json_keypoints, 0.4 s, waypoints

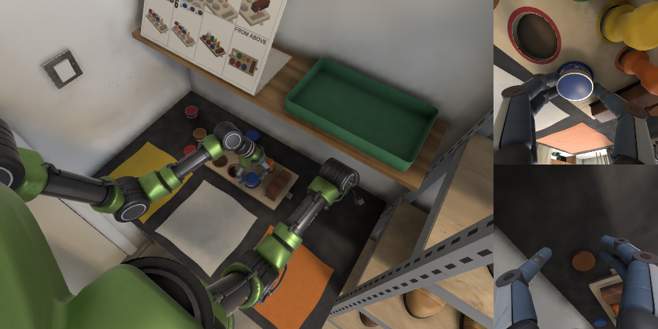R 667 -299 71, 0 0 -100, -93 36 0, 73, tips 0 -46 145, 12 45 146, -12 44 146. L 575 -20 42, -10 -12 -99, 72 -70 1, 44, tips 0 31 145, 12 -31 146, -12 -30 146. Base. Camera 131 -308 991, 43 30 -85, 59 -80 1
{"right": {"points": [667.4, -298.9, 191.3, 711.0, -316.2, 71.4, 624.0, -282.1, 71.3], "thumb": [0.0, -46.0, 145.3], "index": [11.5, 44.6, 146.4], "middle": [-11.5, 44.4, 146.3]}, "left": {"points": [587.1, -5.5, 160.1, 598.0, -42.9, 42.2, 552.0, 2.1, 41.2], "thumb": [0.0, 30.8, 144.6], "index": [11.5, -31.3, 146.2], "middle": [-11.5, -30.0, 146.3]}, "base": [0.0, 0.0, 0.000]}

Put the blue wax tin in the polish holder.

{"right": {"points": [667.7, -299.0, 191.0, 711.3, -316.4, 71.0, 624.1, -282.3, 70.9], "thumb": [0.0, -45.8, 145.3], "index": [11.5, 45.0, 146.4], "middle": [-11.5, 44.7, 146.3]}, "left": {"points": [587.0, -5.2, 157.4, 592.4, -37.2, 39.3, 557.2, -2.7, 38.6], "thumb": [0.0, 20.9, 142.9], "index": [11.5, -21.8, 144.5], "middle": [-11.5, -21.8, 144.6]}, "base": [-0.1, -0.1, 0.000]}
